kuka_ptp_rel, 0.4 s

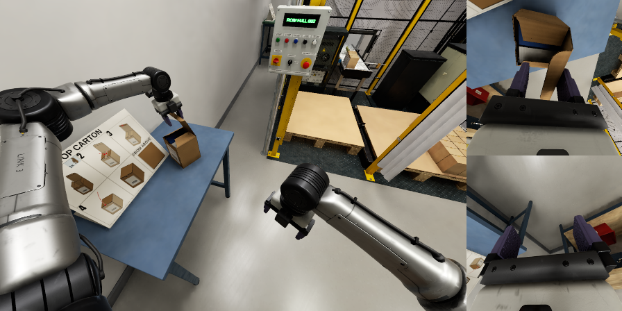R joints 86 8 -84 99 87 -96 90, 443 70 206, 0 0 -100, 0 -100 0, 94. L joints -35 106 26 77 106 -78 84, 468 652 254, 10 0 -99, 99 0 10, 50. Torso joints 312. Base. Camera 217 55 661, 49 47 -74, 69 -72 0

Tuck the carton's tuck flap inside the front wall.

L: PTP_REL {A1 3.84, A2 -4.78, A3 -3.13, A4 4.53, A5 -4.86, A6 -3.09, A7 1.75}
L: GRIP(49.9)
